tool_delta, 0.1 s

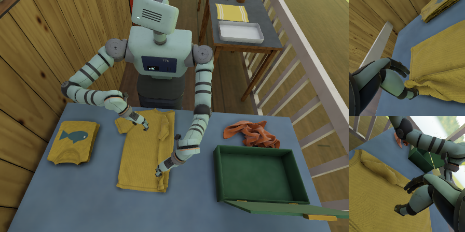R -133 777 423, 0 100 0, 93 0 -38, 43, tips 13 12 104, 18 67 105, 4 68 105. L 0 797 212, 0 100 0, 85 0 52, 42, tips 13 -13 104, 18 -67 105, 4 -68 105. Base. Camera 1697, 4 85 53, 100 -5 0

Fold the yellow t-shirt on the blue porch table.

R521522503500500493490t500509499i500494499m500496499 L502493502501500508491t500492499i500506499m500504499 B500500500
